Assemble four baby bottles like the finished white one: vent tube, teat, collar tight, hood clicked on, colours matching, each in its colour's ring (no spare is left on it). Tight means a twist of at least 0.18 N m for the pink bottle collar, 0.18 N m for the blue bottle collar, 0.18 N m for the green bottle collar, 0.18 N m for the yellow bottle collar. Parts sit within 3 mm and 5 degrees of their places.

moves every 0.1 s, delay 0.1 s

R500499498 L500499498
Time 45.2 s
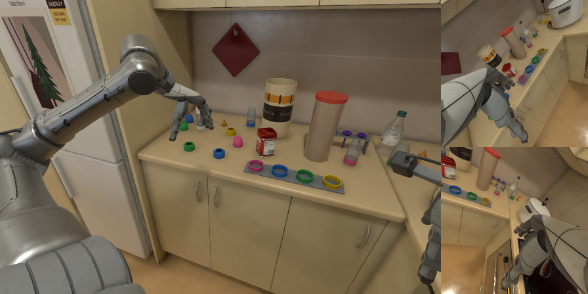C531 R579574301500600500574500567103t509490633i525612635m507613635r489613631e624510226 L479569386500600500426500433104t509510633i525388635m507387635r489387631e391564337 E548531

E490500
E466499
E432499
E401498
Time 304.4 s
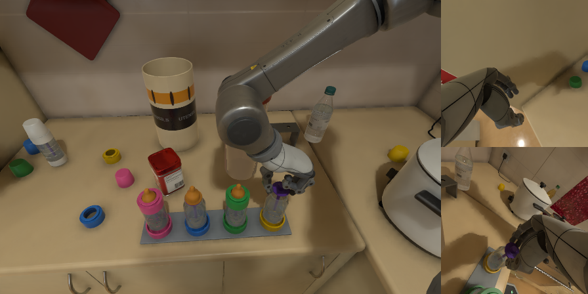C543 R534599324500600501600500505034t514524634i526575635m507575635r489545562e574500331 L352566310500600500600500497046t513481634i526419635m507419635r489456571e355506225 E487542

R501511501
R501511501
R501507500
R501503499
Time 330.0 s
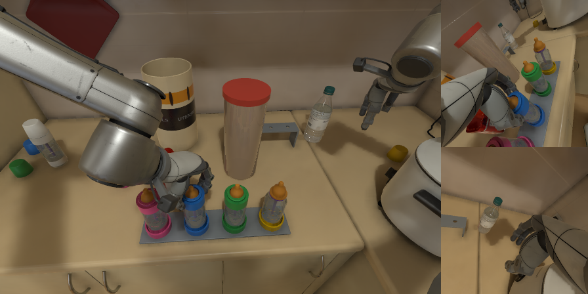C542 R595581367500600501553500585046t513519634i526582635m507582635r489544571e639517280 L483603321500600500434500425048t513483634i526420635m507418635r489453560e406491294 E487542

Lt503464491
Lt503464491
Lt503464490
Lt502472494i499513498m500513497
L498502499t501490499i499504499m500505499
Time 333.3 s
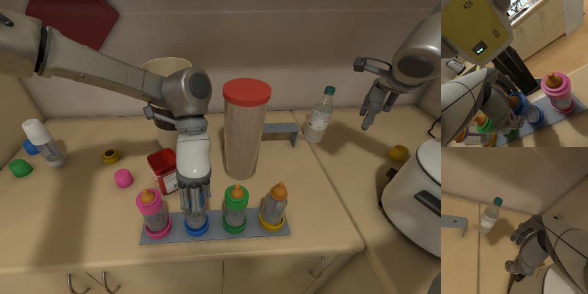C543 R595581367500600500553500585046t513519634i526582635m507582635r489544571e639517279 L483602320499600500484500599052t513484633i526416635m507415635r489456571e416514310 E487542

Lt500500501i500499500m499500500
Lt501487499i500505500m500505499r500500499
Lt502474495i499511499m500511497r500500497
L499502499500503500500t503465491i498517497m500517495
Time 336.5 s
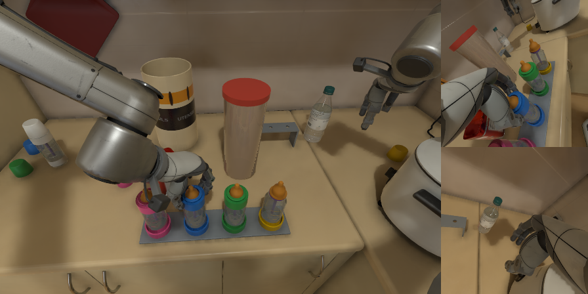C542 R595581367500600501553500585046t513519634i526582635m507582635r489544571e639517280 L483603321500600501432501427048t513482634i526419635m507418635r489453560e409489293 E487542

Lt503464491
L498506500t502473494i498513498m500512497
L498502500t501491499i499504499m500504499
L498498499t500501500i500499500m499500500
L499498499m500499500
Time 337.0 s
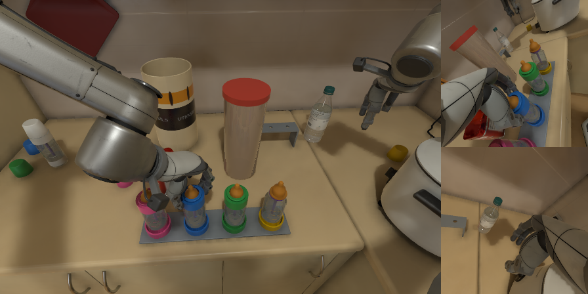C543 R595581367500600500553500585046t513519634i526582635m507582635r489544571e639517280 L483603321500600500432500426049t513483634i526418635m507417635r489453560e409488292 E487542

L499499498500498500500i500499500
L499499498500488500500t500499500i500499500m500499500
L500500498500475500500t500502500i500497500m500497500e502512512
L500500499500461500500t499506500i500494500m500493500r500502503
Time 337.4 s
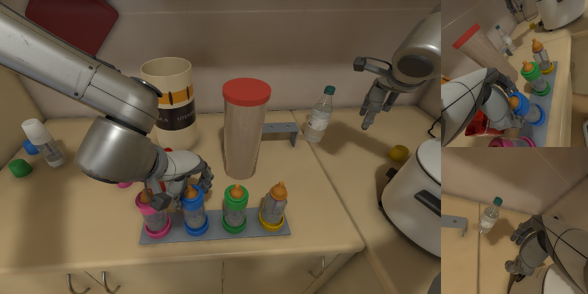C543 R595581367500600501553500585046t513519634i526582635m507582635r489544571e639517279 L483603321500600500443500418053t513485634i526416635m507416635r489453560e409490294 E487542

L500500499500452500500t499506500i500493500m500492500r500503507e535508519
L500500499500448501500t499503500m500495500r500503507
L500500499501447501500m500499500r500502507
L500500499501448501500t500499500e548507514
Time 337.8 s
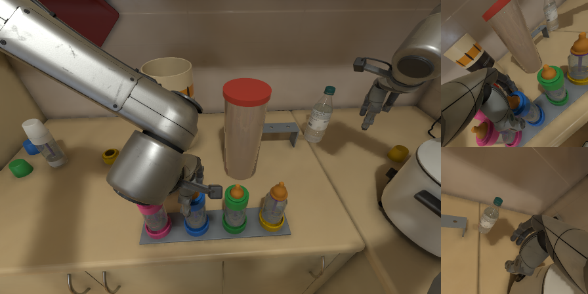C543 R595581367500600500553500585046t513519634i526582635m507582635r489544571e639517279 L483603321501600499511499401065t512490634i526409635m507408635r489456567e425494302 E487542

L499500498500448501500r500500503
L498500498500447501500
L498500499499447501500r500500501e528515510
L499500499499448501500r500500501
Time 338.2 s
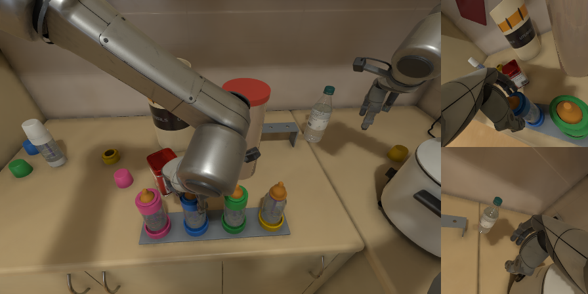C543 R595581367500600501553500585046t513519634i526582635m507582635r489544571e639517280 L482603321501600500579499439065t512490634i526409635m507409635r489457571e439498306 E487542

L500500499500448501500
L500500498500448500500
L499500498500447500500
L499500499499447500500e492518509
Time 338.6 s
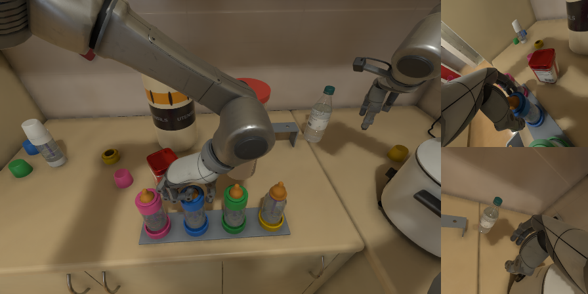C543 R594581367500600501553500585046t513519634i526582635m507582635r489544571e639517279 L482603320500600501599500514064t512490634i526409635m507409635r489457571e440506310 E487542

L499500499499448499500
L499500499500448499500
L499500499500448500500
L499500499500447499500e470509500
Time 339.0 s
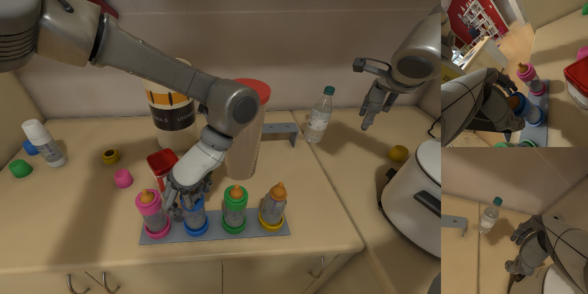C543 R595581367500600500553500585046t513519634i526582635m507582635r489544571e639517279 L482603320500600500559500581064t512490634i526409635m507409635r489457571e431512312 E487542

L499500499500448499500t500498500i499503500m500501500
L499499499500456499500t501495500i499506500m500505500
L499499500500467499500t501495500
L500499500500481499500t501495500i500505500m500505500
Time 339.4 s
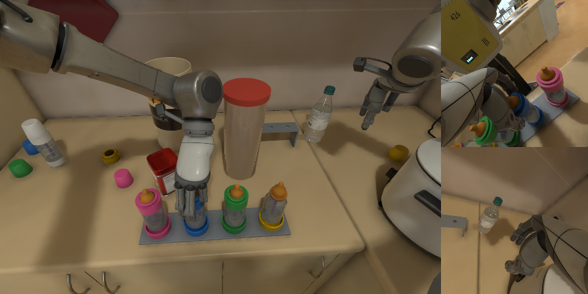C543 R595581367500600501553500585046t513519634i526582635m507582635r489544571e639517279 L483603320499600500493500600058t512487634i525413635m507411635r489457571e418513310 E487542

Lt501496500i500504500m500505500
Lt501496500i500504500m500505500
L499500499t500501500i500499500m500504500
Lt500494500i500502500m500502500
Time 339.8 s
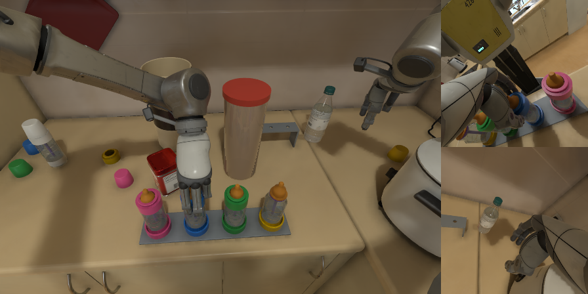C543 R595581367500600500553500585046t513519634i526582635m507582635r489544571e639517279 L483603320500600500482500598051t513484634i525417635m507417635r489457571e417513310 E487542

Lt501480497i499508499m500507498r500500497
L499502499500503500500t503468493i499515498m500513496
L499505499500506500500t503466491i499516497m500516495r500500497
L499506499500511500500t503465491i499518497m499517496r500500497
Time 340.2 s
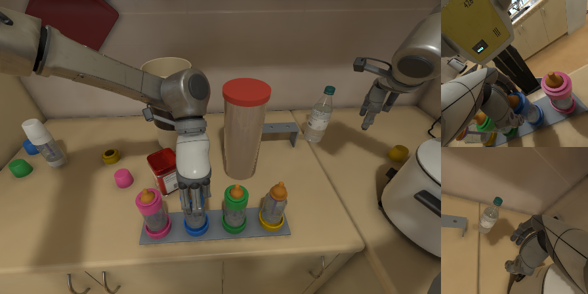C543 R595581367500600501553500585046t513519634i526582635m507582635r489544571e639517279 L483603320500600500485500599048t513482634i525417635m507417635r489457569e418514311 E487542

L499507498500517500500t503466491m499517496r500500497
L499508499501526500500t503466491r500500497
L499507499501534500500t503465491r500499497e530502506
L499507499500543500500t503465491r500499497e535499505
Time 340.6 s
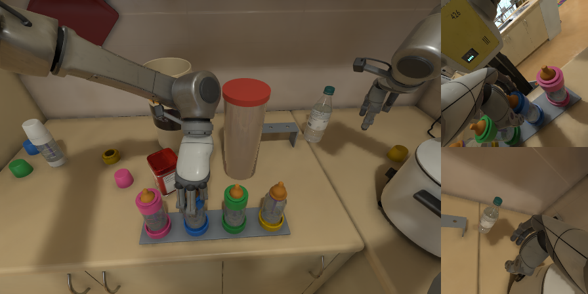C543 R595581367500600501553500585046t513519634i526582635m507582635r489544571e639517280 L483604321501600500517500599047t513482634i526418635m506418635r489457565e426513312 E487542

L499508499500550501500t503465491r500499497e536498503
L499508499500553501500t503465491r500499497e534495501
L498507499501553501500t503465491
L498508499501552501500t503465491r500499499
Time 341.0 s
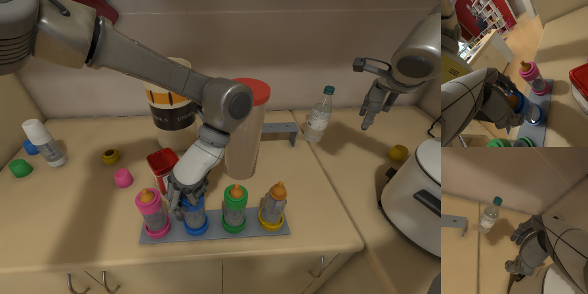C543 R595581367500600501553500585046t513519634i526582635m507582635r489544571e638517280 L482604321501600500579500561047t513482634i526418635m506418635r489455561e437509312 E487542

L499508499500553501500t503465491r500498499
L499507499500553501500t503465491e513487493
L498507499500553500500t503465491e506486492
L499507499500553500500t503465491e499487493
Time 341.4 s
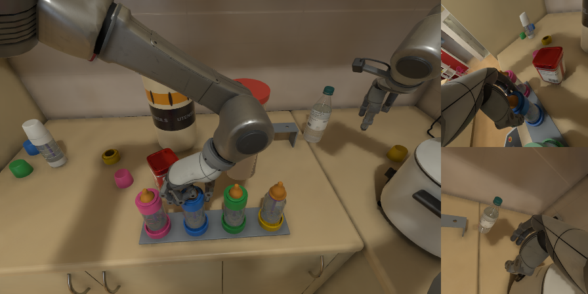C542 R594581367500600500553500585046t513519634i526582635m507582635r489544571e638517280 L482604321500600500599500486047t513482634i526418635m506418635r489453560e441502308 E487542

L499508499501553500500t503465491e493488494
L498508499501552500500t503465491e486490494
L499507499500552500500t503465491e478491493
L499508499500553501500t503465491
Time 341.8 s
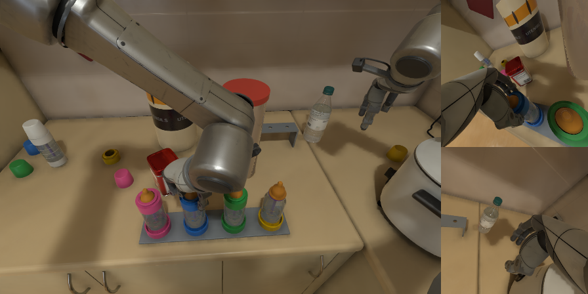C542 R594581367500600501553500585046t513519634i526582635m507582635r489544571e638517281 L482604322500600500560500420047t513482634i526418635m506418635r489453560e433495305 E487542

L498508499500553500500t503465491
L498507499500552500500t503465491e457499491
L498508499500551500500t503465491e460500489
L499508499500546500500t503465491e467500490
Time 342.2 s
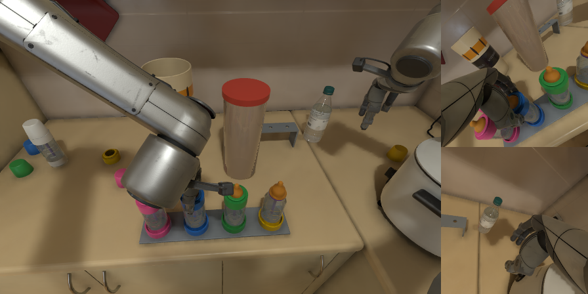C542 R595581367500600501553500585046t513519634i526582635m507582635r489544571e639517281 L483604322500600500485500401047t513482634i526418635m506418635r489453560e416492299 E487542

L498507499500539499500t503465491e478499491
L498507499500530499500t503465491
L498507499500521499500t503465491
L498507499500511500500t503465491
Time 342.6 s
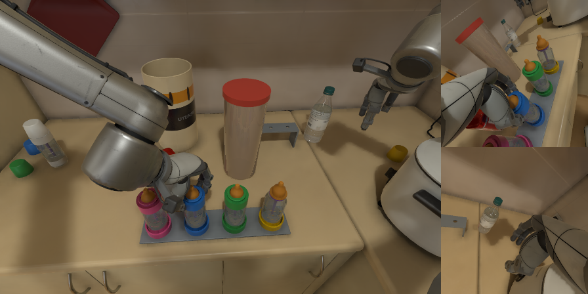C542 R595581367500600501553500585046t513519634i526582635m507582635r489544571e639517280 L483604321500600501437500423047t513482634i526419635m506418635r489453560e411488294 E487542

Lt503465491
Lt503465491
Lt503465491
L498506499t502473494i498513498m500512497
L498502499t501491499i499504499m500504499
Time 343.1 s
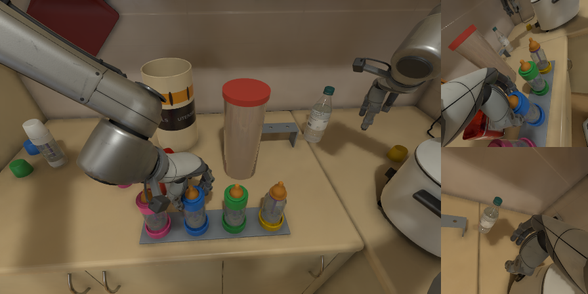C542 R595581367500600501553500585046t513519634i526582635m507582635r489544571e639517280 L483604321500600501432500427047t513482634i526418635m506418635r489453560e411487293 E487542

L499498499t500501500i500499500m499500500
L499497499m500499500
L499498499500498500500
L499499498500487500500t500499500i500499500m500499500
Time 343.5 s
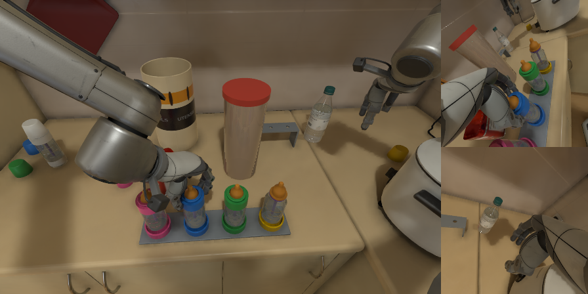C543 R595581367500600500553500585046t513519634i526582635m507582635r489544571e639517279 L483603321500600500432500426052t513485634i526417635m506417635r489453560e412486292 E487542

L499501498500474500500t500502500i500497500m500497500
L499501499500461500500t499506500i500493500m500493500r500502503e515513516
L500500499500452500500i500492500m500493500r500503507
L501499499501448500500i500495500r500503507e545506518
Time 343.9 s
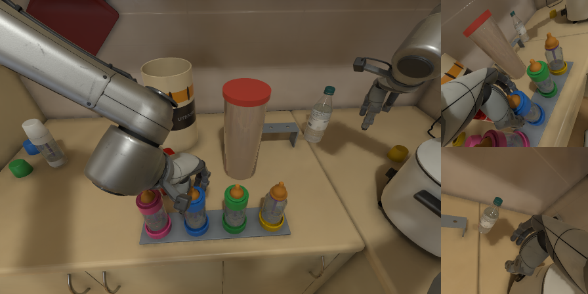C543 R595581367500600500553500585046t513519634i526582635m507582635r489544571e639517279 L483604321500600499472499404060t512488634i526412635m506412635r489454562e417491298 E487542

L500500498501447501500t500501500r500502507
L499500498500447501500t500499500e547507513
L499500498500447501500t500499500m501500500r500500503
L498500499500447501500
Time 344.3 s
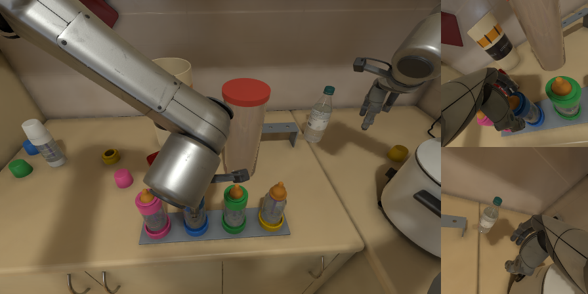C543 R595581367500600500553500585046t513519634i526582635m507582635r489544571e639517280 L482604321501600500550499414065t512490634i526409635m506409635r489457570e435494304 E487542

L499500499500447501500r500500501e524516511
L499500498499447501500r500500501
L500500498499447500500
L499500499500447500500e504518510
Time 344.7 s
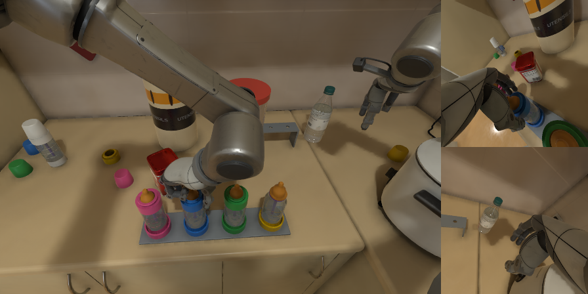C543 R595581367500600501553500585046t513519634i526582635m507582635r489544571e639517280 L482603321500600500597500477065t512490634i526409635m507409635r489457571e442502308 E487542

L499500499500448500500
L499500499500447500500
L499500499500447500500
L499500499500447499500e479514505
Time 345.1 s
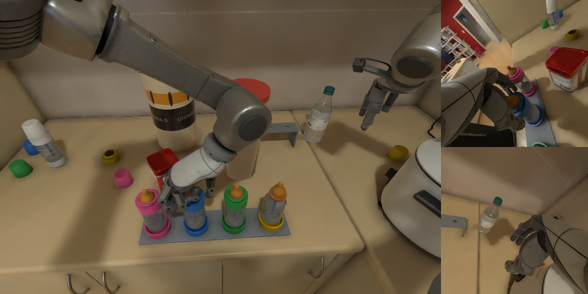C543 R595581367500600501553500585046t513519634i526582635m507582635r489544571e639517279 L482604320499600500584500554065t512490634i526409635m507409635r489457571e438509312 E487542

L499500499500447499500
L499499499500447499500
L499500499500448499500t500498500i500503500m500501500
L499500499500456499500t501495500i500506500m500505500e468504496
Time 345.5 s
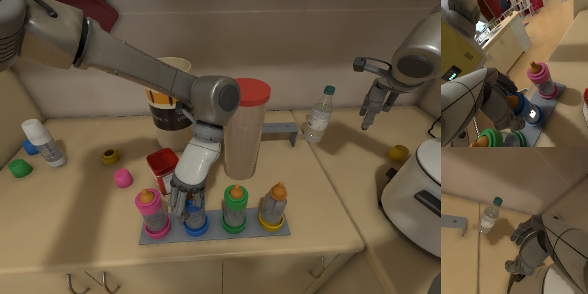C543 R595581367500600501553500585046t513519634i526582635m507582635r489544571e639517279 L482604320499600501520500598065t512489634i526409635m507409635r489457571e424512311 E487542

L499499499500467499500
L500498500500481499500t501496500i500505500m500505500
Lt501496500i500505500m500504500
Li500505500m500505500
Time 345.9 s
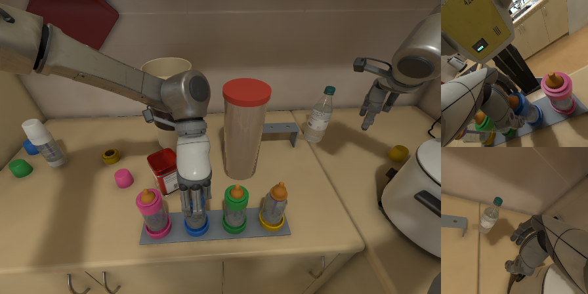C543 R595581367500600501553500585046t513519634i526582635m507582635r489544571e639517279 L483604320499600500479500598054t513485634i526415635m507414635r489457571e418512310 E487542

L499500499t500501500i500501500m500504500
Lt500499500m499500500
Lt501486498i499506499m499504499r500500498
L499502499500503499500t502472494i498513498m499510497r500500497
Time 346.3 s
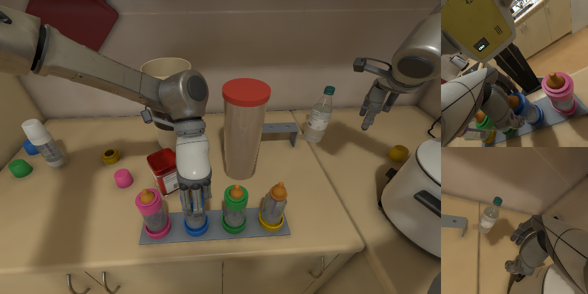C543 R595581367500600500553500585046t513519634i526582635m507582635r489544571e639517279 L483604320500600500479500598052t513485634i526417635m507416635r489457571e417512310 E487542

L499504499500506499500t503465491i498517497m500516496r500500497
L500506499500511500500t503467492i498517497r500500497
L500507498500517501500t503467491i498519496m500517495r500500497
L499507498501526500500t502467491r500500497
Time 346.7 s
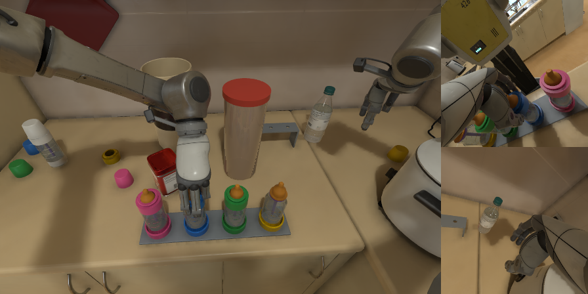C543 R595581367500600501553500585046t513519634i526582635m507582635r489544571e639517280 L483604321500600500492500600048t513481634i526418635m506417634r489457567e421513311 E487542

L499507499501535500500t503466491i498518497m500516496r500500497e529502506
L499506499500543501500t503465491r500499497e536500505
L499506499500550501500t503465491r500499497e537498503
L499507499500553501500t503465491r500499497e534495500
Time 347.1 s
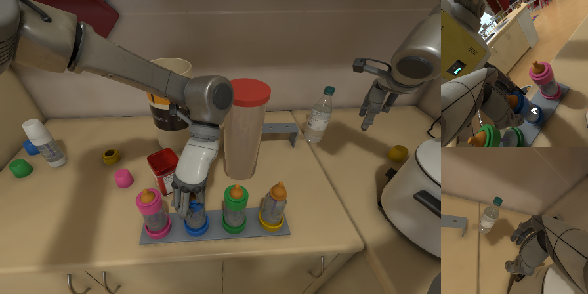C543 R595581367500600500553500585046t513519634i526582635m507582635r489544571e639517280 L482604321501600500546500589047t513482634i526419635m506418634r489456563e433511312 E487542

L499507499501553501500t503465491r500499498e530492498
L499507498501553501500t503465491e525490496
L499507498500553501500t503465491r500498499e518489495
L499506499500554501500t503465491e513487493
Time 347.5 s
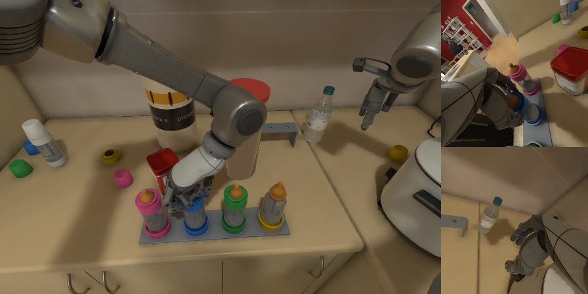C543 R594581367500600501553500585046t513519634i526582635m507582635r489544571e638517280 L482605321500600500596499528047t513482634i526419635m506418634r489455561e442505310 E487542

L498506499500553500500t503465491e505487493
L498506498500553500500t503465491e499486493
L498506498500553500500t503465491e494487493
L499506499500553500500t503465491e487487492
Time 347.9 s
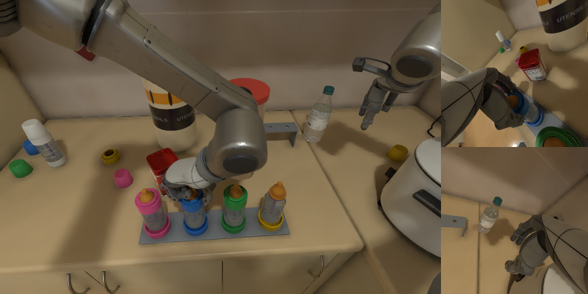C542 R594581367500600501553500585046t513519634i526582635m507582635r489544571e638517280 L482605321501600500587499451047t513482634i526419635m506418634r489453560e440497306 E487542

L499506499501554500500t503465491e479491493
L498506498501554500500t503465491e470494493
L498506499500553500500t503465491e464496492
L498506499500553500500t503465491e459498491
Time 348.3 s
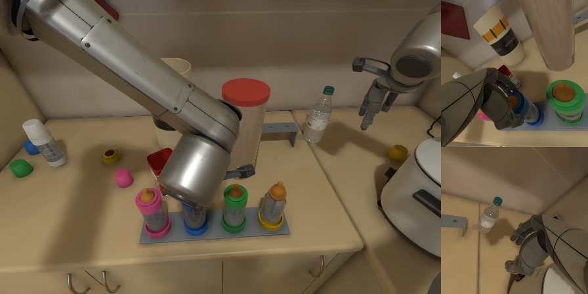C542 R594581367500600501553500585046t513519634i526582635m507582635r489544571e638517281 L483605322500600500524500403047t513482634i526419635m506418634r489453560e427492302 E487542

L499506499500552500500t503465491e458500490
L498506499500547500500t503465491e465500489
L498506499500540499500t503465491e478498490
L498505499500530499500t503465491
